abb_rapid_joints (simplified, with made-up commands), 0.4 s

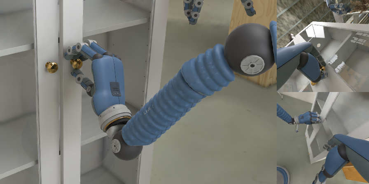R joints 170 -10 -15 145 -95 17 88, 423 -323 1180, -21 0 -98, 98 0 -21, 154, tips 26 -17 196, 37 167 198, 7 168 200, -22 168 194. L joints 78 -8 13 46 -53 89 -5, 847 -141 1049, 70 -70 -9, 18 30 -94, 24, tips 26 -48 198, 37 -96 199, 7 -99 199, -22 -95 194. Torso joints 406. Camera 705 1099 1618, -3 -89 -46, -100 -1 7
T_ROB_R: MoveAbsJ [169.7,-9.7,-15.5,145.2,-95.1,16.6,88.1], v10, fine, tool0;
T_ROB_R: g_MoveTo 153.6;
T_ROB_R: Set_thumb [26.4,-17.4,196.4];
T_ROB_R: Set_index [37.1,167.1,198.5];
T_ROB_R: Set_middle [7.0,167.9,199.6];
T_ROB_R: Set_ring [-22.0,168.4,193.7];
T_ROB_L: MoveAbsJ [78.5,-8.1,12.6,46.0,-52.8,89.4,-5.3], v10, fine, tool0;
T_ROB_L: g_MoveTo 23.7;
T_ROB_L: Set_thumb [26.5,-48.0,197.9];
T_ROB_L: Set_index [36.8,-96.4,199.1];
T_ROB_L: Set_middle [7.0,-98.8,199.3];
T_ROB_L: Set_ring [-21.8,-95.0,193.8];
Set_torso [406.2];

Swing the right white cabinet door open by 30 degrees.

T_ROB_R: MoveAbsJ [169.7,-9.6,-15.5,145.2,-94.8,16.5,87.8], v10, fine, tool0;
T_ROB_R: Set_thumb [26.3,-17.3,196.4];
T_ROB_L: MoveAbsJ [85.7,-4.9,13.3,69.3,-50.2,99.1,-19.5], v300, fine, tool0;
T_ROB_L: g_MoveTo 8.8;
T_ROB_L: Set_thumb [28.6,-72.4,190.8];
T_ROB_L: Set_index [36.2,-85.8,195.4];
T_ROB_L: Set_middle [7.4,-93.4,197.3];
T_ROB_L: Set_ring [-21.8,-95.2,193.8];
